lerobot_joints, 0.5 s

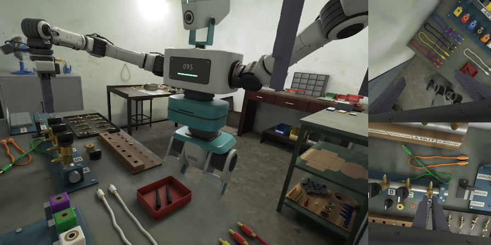R joints 107 42 -100 71 -78 95 -138, 555 -305 989, 0 0 -100, -22 -98 0, 11. L joints 145 49 -131 60 117 -110 40, 464 464 1175, 0 0 -100, 59 -81 0, 128. Torso joints 327. Base. Camera 811 461 1195, -78 -54 -32, -59 81 8
{"right_j1.pos": 106.8, "right_j2.pos": 41.7, "right_j3.pos": -100.5, "right_j4.pos": 71.4, "right_j5.pos": -78.4, "right_j6.pos": 94.9, "right_j7.pos": -138.4, "right_grip.pos": 9, "left_j1.pos": 145.2, "left_j2.pos": 48.6, "left_j3.pos": -131.0, "left_j4.pos": 60.4, "left_j5.pos": 116.9, "left_j6.pos": -110.2, "left_j7.pos": 39.9, "left_grip.pos": 100, "t1.pos": 326.6, "forward.pos": 0.0, "left.pos": 0.0, "turn_left.pos": 0.0}

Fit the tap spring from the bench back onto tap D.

{"right_j1.pos": 105.7, "right_j2.pos": 42.2, "right_j3.pos": -100.7, "right_j4.pos": 72.2, "right_j5.pos": -78.9, "right_j6.pos": 93.7, "right_j7.pos": -138.1, "right_grip.pos": 0, "left_j1.pos": 145.2, "left_j2.pos": 48.6, "left_j3.pos": -131.0, "left_j4.pos": 60.4, "left_j5.pos": 116.9, "left_j6.pos": -110.2, "left_j7.pos": 39.9, "left_grip.pos": 100, "t1.pos": 326.6, "forward.pos": -0.1, "left.pos": 0.0, "turn_left.pos": 0.0}
